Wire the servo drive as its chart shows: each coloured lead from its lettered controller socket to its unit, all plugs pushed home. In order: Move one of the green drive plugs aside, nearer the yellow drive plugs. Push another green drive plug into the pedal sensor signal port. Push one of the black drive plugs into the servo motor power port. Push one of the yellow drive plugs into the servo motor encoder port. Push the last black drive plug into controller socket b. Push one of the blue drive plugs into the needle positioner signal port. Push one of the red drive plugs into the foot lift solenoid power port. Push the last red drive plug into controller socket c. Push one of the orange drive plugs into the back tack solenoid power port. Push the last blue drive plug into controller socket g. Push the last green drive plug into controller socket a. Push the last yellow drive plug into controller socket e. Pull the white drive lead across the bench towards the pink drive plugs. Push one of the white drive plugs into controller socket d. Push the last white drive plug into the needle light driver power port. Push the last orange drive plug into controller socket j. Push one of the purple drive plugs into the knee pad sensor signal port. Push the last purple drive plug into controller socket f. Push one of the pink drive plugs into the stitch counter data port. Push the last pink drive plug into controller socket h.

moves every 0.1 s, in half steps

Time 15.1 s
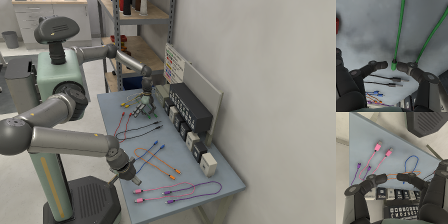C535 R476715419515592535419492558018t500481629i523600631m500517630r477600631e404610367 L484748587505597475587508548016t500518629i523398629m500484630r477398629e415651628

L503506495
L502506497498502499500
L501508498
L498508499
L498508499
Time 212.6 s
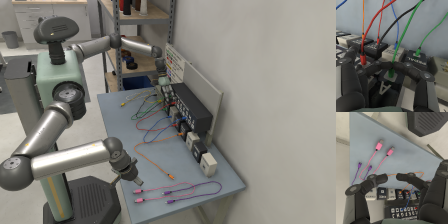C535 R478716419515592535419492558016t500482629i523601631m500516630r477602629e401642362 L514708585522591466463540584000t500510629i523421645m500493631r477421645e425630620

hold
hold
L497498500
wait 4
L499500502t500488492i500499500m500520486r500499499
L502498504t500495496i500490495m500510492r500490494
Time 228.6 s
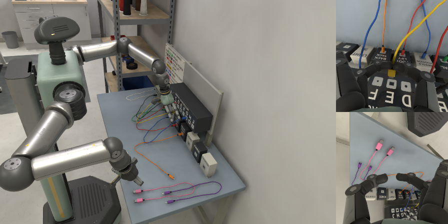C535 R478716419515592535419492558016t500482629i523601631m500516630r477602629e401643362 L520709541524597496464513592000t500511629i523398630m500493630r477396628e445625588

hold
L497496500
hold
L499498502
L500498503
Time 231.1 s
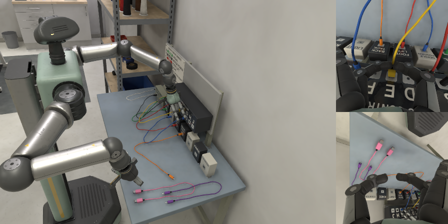C535 R478716419515592535419492558016t500482629i523601631m500516630r477602629e401643362 L529708545523597499463510592000t500511629i523398630m500493630r477396628e448626579

L511496508
L515498510
L516498512
L518496513
L517498510
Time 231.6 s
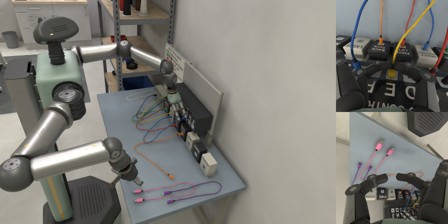C535 R478716419515592535419492558016t500482629i523601631m500516630r477602629e401643362 L530708546522597499463509592000t500511629i523398630m500493630r477396628e449626577

L521498512
L523498512
L527498514
L502502504500500500500
L502500504
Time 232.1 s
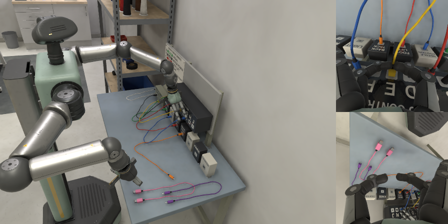C535 R477716419516592535419492558016t500482629i523601631m500516630r477602629e401643362 L530708546523597499462509592001t500512629i523398630m500494630r477396628e449626577

L505502503500500500500
hold
L505498503
hold
L505498503t500501501m500494501r500501501
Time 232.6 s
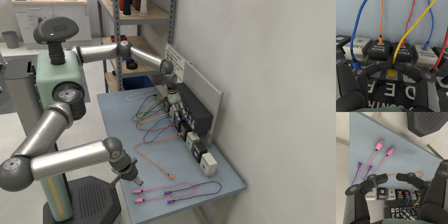C535 R478716419515592535419492558016t500482629i523601631m500516630r477602629e401643362 L530708546522597499462509592000t500512628i523398630m500494630r477396628e449626577

L504496505500500497500t500506501m500489501
Lt500509501m500485500
Lt500510501
Lm500496500
Lt500507501m500501500
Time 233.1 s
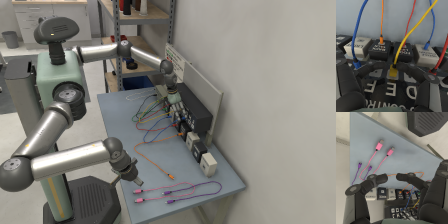C535 R478716419515592535419492558016t500482629i523601631m500516630r477602629e401643362 L530708545523597499463510592021t500519628i523398630m500480630r477397629e449626578

hold
Lm500502500
L500496507t500503502
L497494500t500498501
L496492499500500500500t500496500
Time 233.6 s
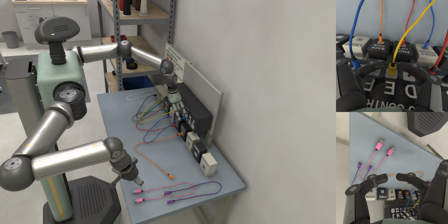C535 R478716420515592535419492558016t500482629i523601631m500516630r477602629e401643363 L531708546523597499462510592023t500523629i523398630m500482630r477397629e449626578

L493492500
L490486500
L487472501
L474460496500504500500e490462510
L450456487499516502500e480450528
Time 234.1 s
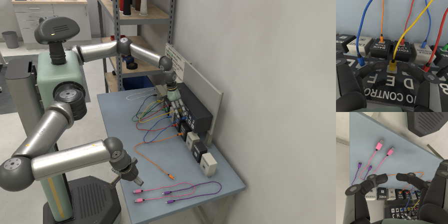C535 R478716419515592535419492558016t500482629i523601631m500516630r477602629e401643363 L528702545523597499464510593019t500519629i523398630m500482630r477397629e447621581

L432464486499526502500
L423480494499532502500
L423496509499536504500
L431510532499536504500
L437516551499536504500
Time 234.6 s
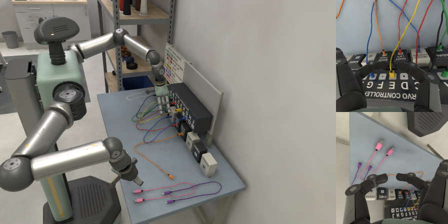C535 R478716419515592535419492558016t500482629i523601631m500516630r477602629e401643362 L509698546520598492493509599019t500519629i523398630m500482630r477397629e438615597

L444520561499536504500
L449522564500538503500
L452522564500536503500e460500552
L453522565500536503500
L452522567500536503500
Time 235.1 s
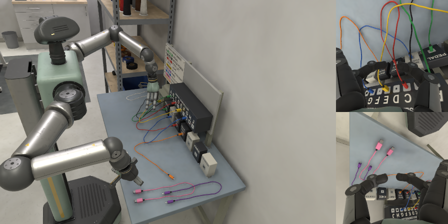C535 R478716419515592535419492558016t500482629i523601631m500516630r477602629e401643362 L496705563514598487527509596019t500519629i523398630m500482630r477397629e427616614

L451522568500536503500
L454522568500536503500
L455522566502536504500
L452522567502536504500
L453520565502536501500
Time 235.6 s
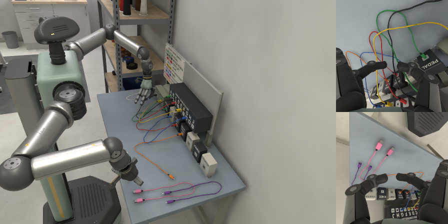C535 R478716419515592535419492558016t500482629i523601631m500516630r477602629e401643362 L483711581506599484558509581019t500519629i523398630m500482630r477397629e416618625

L454522568502536501500
L454522568503536502500
L454522568503536502500
L453522565503536502500
L453522565503536502500
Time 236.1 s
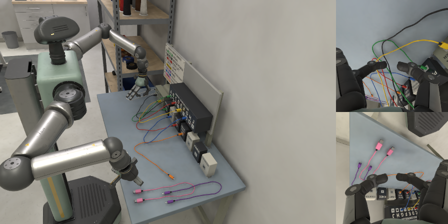C535 R478716419515592535419492558016t500482629i523601631m500516630r477602629e401643362 L471718599499599485582509557019t500519629i523398630m500482630r477397629e405619632

L452522567502536501500
L454522568503538500500
L455522566504538501500
L455522566504536501500
L455522566503536500500e468520517
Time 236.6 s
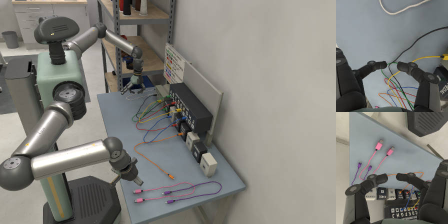C535 R478716419515592535419492558016t500482629i523601631m500516630r477602629e401643362 L459723616494599489596509528019t500519629i523398630m500482630r477397629e397621636

L452522567503536500500e464526519
L453522565504536501500
L455522566504536501500
L456526565504536501500e469520512
L456532562503536500500e469528512
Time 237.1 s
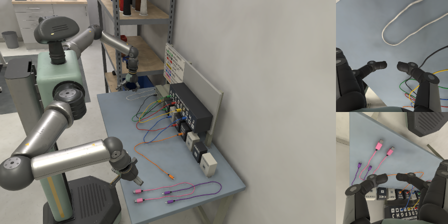C535 R478716419515592535419492558016t500482629i523601631m500516630r477602629e401642362 L446731636491599495599509491019t500519629i523398630m500482630r477397629e387626641

L459540557503536500500e476528510
L469550547504536498500e485532507
L478556531504532498500e495538504
L488552513503520500500e500536503
L496540502501510498500e506532499
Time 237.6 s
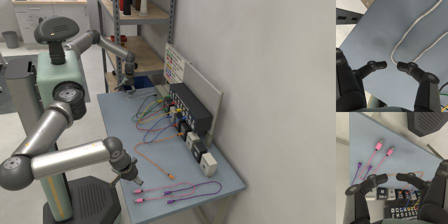C535 R478716420515592535419492558016t500482629i523601631m500516630r477602629e401643362 L439745647490600500592509463019t500519629i523398630m500482630r477397629e383635643

L498520499
L498504499
hold
hold
hold
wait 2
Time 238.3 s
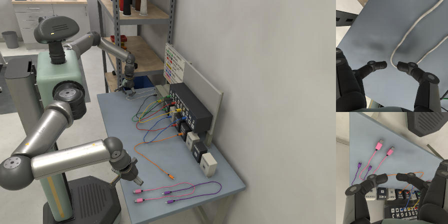C535 R478716420515592535419492558016t500482629i523601631m500516630r477602629e401642362 L439747647491600500592508461019t500519629i523398630m500482630r477397629e383637643

hold
L498500499t500498500m500502501
L496504499t500499499i500500499m500502499r500501501
L494506498502500501500t500501500m500501500
L493506500t500500499m500501500
L494506501t500497499i500499499m500505498r500502502
